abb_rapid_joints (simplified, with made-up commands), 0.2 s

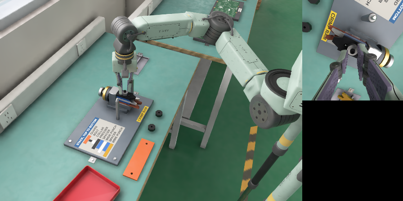R joints 44 103 -82 97 -76 97 -67, 736 54 122, 0 0 -100, 84 54 0, 18. Torso joints 614. Base. Camera 344 685 806, 28 -64 -71, -89 -46 6
MoveAbsJ [43.9,103.1,-81.6,97.1,-76.2,96.5,-67.4], v10, fine, tool0;
g_MoveTo 17.8;
Set_torso [613.7];
Set_base [0.0,0.0,0.0];

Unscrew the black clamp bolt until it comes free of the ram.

MoveAbsJ [44.7,105.4,-83.5,97.8,-73.8,94.1,-36.5], v50, fine, tool0;
